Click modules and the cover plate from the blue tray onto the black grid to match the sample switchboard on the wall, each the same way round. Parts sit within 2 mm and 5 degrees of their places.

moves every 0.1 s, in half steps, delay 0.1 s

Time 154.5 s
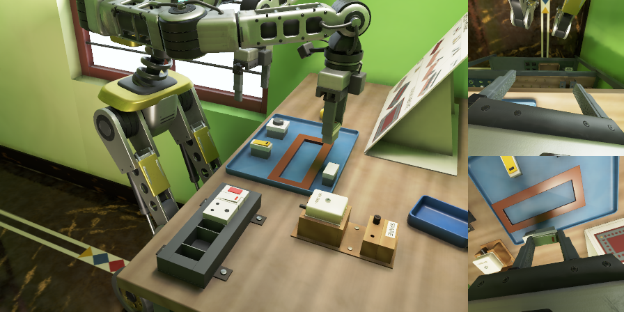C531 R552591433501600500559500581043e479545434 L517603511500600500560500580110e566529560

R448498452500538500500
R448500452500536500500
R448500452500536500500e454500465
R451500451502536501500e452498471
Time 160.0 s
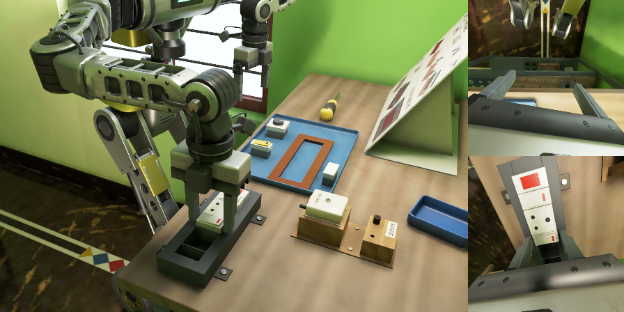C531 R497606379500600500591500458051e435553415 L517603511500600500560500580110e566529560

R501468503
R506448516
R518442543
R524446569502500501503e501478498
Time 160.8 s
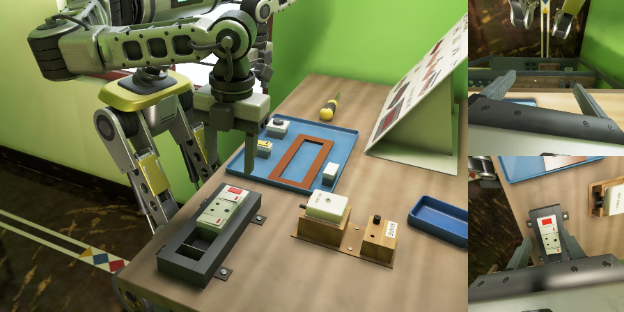C531 R506590402500600499591500459057e436548415 L517604511500600500560500580110e566529560

R544500601502498501500
R544508601
R542512599500498500500
R540510600
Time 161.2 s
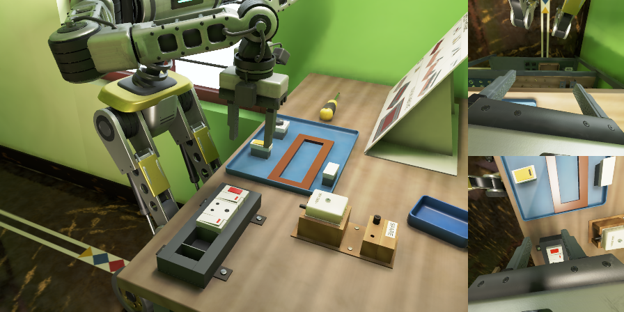C531 R517591426500600499592500460057e445549416 L517603511500600500560500580110e566529560

R539506602501498498500e551500514
R536506602
R533508603500498500500
R533512603502496501500
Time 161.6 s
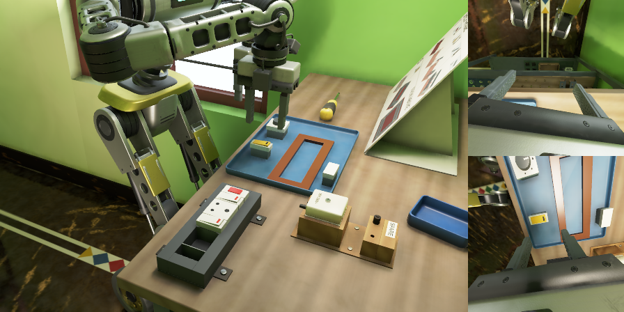C531 R523592446500600499592500461057e457550420 L517603511500600500560500580110e566529560

R533514603
R533518596
R529520584
R523522563e540502526
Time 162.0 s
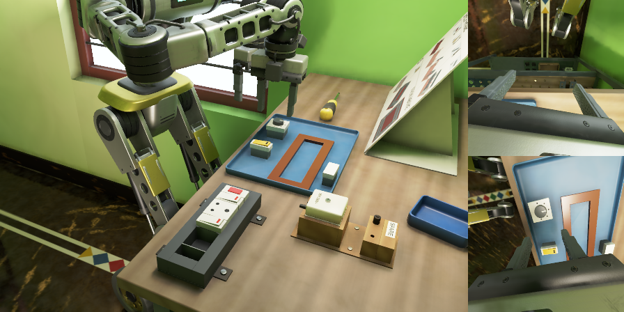C531 R530595466500600500593500462057e470552427 L517603511500600500560500580110e566529560

R514524540e524506518
R507518519
R503510507
hold
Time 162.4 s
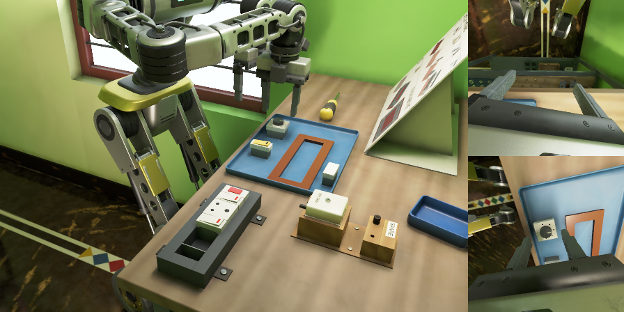C531 R532599472500600500593500462057e474553430 L517603511500600500560500580110e566528560

hold
hold
R498514499
R498528499
R498534499
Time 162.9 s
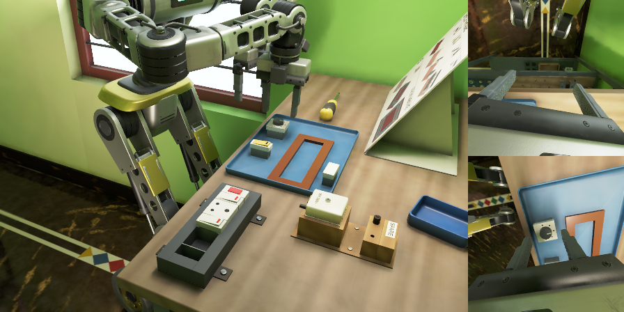C531 R532602472500600501593500462057e473555430 L517603511500600500560500580110e566528560

R500530500
R500524500
R500516500
R500508500
